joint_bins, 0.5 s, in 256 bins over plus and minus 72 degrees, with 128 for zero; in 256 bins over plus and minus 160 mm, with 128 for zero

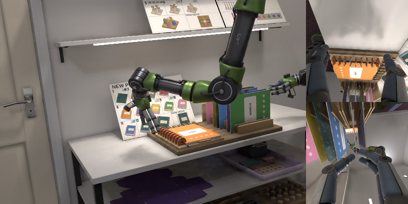R joints 36 -5 92 -99 86 -9, 427 -202 961, -3 98 -20, -100 -3 2, 8, tips 0 -13 145, 12 12 147, -12 11 146. L joints 39 10 93 35 -79 142, 494 446 894, -1 -22 -98, 100 -7 0, 126, tips 0 75 145, 12 -74 147, -12 -74 146. Torso joints 696. Base. Camera -796 1016 1295, 89 -41 -21, -43 -90 -8

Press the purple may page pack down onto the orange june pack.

127 128 127 128 128 127 15 128 128 128 128 128 128 128 128 128 128 128 128 128 128 128 255 128 128 128 128 128 128 128 128 128 128 128 128 128
